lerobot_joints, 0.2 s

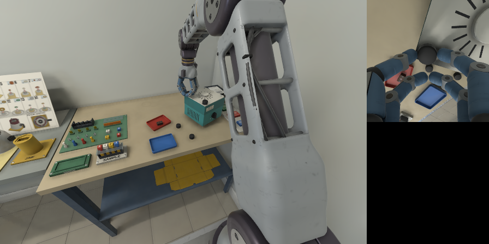R joints 7 35 77 0 68 132, 945 -77 169, 0 0 -100, -76 -65 0, 27, tips 19 -22 146, 18 21 147, -18 8 143, -18 -8 142. Torso joints 319. Base. Head -19 39. Camera 321 162 502, 74 -26 -63, -33 -94 0
{"j1.pos": 7.0, "j2.pos": 35.1, "j3.pos": 76.9, "j4.pos": 0.0, "j5.pos": 67.9, "j6.pos": 132.4, "grip.pos": 21, "thumb_x.pos": 18.6, "thumb_y.pos": -21.7, "thumb_z.pos": 146.4, "index_x.pos": 18.4, "index_y.pos": 21.1, "index_z.pos": 146.7, "middle_x.pos": -18.4, "middle_y.pos": 8.5, "middle_z.pos": 142.6, "ring_x.pos": -18.4, "ring_y.pos": -7.9, "ring_z.pos": 142.4, "t1.pos": 319.1, "forward.pos": 0.0, "left.pos": 0.0, "turn_left.pos": 0.0, "pan.pos": -19.1, "tilt.pos": 38.8}

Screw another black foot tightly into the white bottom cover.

{"j1.pos": 7.7, "j2.pos": 34.4, "j3.pos": 78.1, "j4.pos": 0.0, "j5.pos": 67.4, "j6.pos": 102.1, "grip.pos": 29, "thumb_x.pos": 18.6, "thumb_y.pos": -26.2, "thumb_z.pos": 146.6, "index_x.pos": 18.4, "index_y.pos": 25.8, "index_z.pos": 146.7, "middle_x.pos": -18.4, "middle_y.pos": 20.5, "middle_z.pos": 145.6, "ring_x.pos": -18.4, "ring_y.pos": -20.9, "ring_z.pos": 145.4, "t1.pos": 319.1, "forward.pos": 0.0, "left.pos": 0.0, "turn_left.pos": 0.0, "pan.pos": -19.2, "tilt.pos": 38.8}
